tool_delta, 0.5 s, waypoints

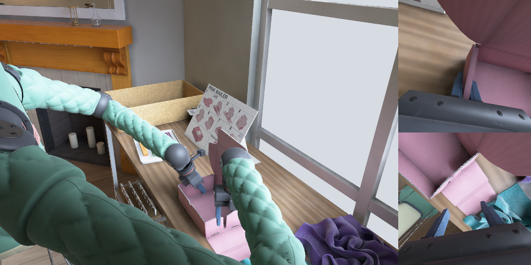R 101 686 766, 0 100 0, 100 0 -2, 72. L 12 772 1044, 44 87 22, 45 0 -89, 9. Base. Camera 796, 0 45 89, 100 0 0

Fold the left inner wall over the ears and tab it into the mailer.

R530489525502500566527 L494436499502501497498 B500500500
